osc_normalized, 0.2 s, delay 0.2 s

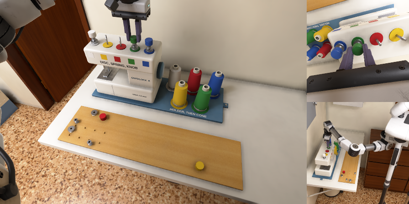R 768 173 281, 0 0 -100, -31 95 0, 25. Base. Camera 342 -194 588, 54 37 -76, 55 -83 -1

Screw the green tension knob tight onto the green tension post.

[0.000, 0.000, 0.000, 0.000, 0.000, 0.000, 0.37, 0.000, 0.000, 0.000]
